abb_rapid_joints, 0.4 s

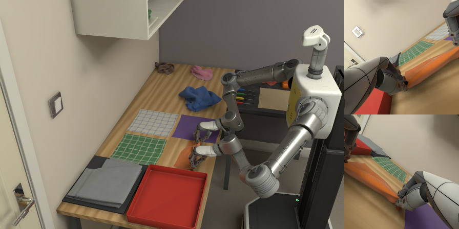R joints 63 31 -95 116 2 -93 111, 587 4 37, 35 0 -94, 94 -1 35, 0, tips 17 41 135, 25 53 135, 8 54 136, -11 51 132. L joints 43 60 -81 126 -8 -72 99, 587 203 38, 34 0 -94, -94 -1 -34, 0, tips 17 -44 135, 26 -54 136, 9 -57 136, -11 -52 132. Torso joints 677. Base. Camera 493 1594 1195, 13 -84 -53, -99 -15 0
T_ROB_R: MoveAbsJ [62.8,31.2,-95.3,115.9,2.0,-92.5,110.6], vmax, fine, tool0;
T_ROB_R: g_MoveTo 0.0;
T_ROB_R: Set_thumb [16.9,41.4,135.3];
T_ROB_R: Set_index [25.4,53.5,135.5];
T_ROB_R: Set_middle [7.6,54.0,136.4];
T_ROB_R: Set_ring [-11.0,51.5,131.7];
T_ROB_L: MoveAbsJ [43.4,60.2,-80.9,125.7,-7.8,-72.3,99.3], vmax, fine, tool0;
T_ROB_L: g_MoveTo 0.0;
T_ROB_L: Set_thumb [17.3,-43.5,135.3];
T_ROB_L: Set_index [26.0,-53.6,135.6];
T_ROB_L: Set_middle [8.8,-56.6,135.9];
T_ROB_L: Set_ring [-11.5,-51.6,131.7];
Set_torso [677.1];
Set_base [0.0,0.0,0.0];

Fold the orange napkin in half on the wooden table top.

T_ROB_R: MoveAbsJ [62.1,30.9,-95.5,116.6,1.5,-93.5,110.7], vmax, fine, tool0;
T_ROB_R: g_MoveTo 0.3;
T_ROB_R: Set_thumb [18.9,59.4,128.3];
T_ROB_R: Set_index [22.6,43.8,131.5];
T_ROB_R: Set_middle [6.4,47.4,133.4];
T_ROB_R: Set_ring [-11.0,52.0,131.7];
T_ROB_L: MoveAbsJ [42.6,60.2,-81.1,126.3,-8.6,-72.9,99.3], vmax, fine, tool0;
T_ROB_L: Set_thumb [23.6,-90.7,107.7];
T_ROB_L: Set_index [18.1,-28.0,122.3];
T_ROB_L: Set_middle [5.2,-41.1,127.7];
T_ROB_L: Set_ring [-11.5,-51.5,131.8];
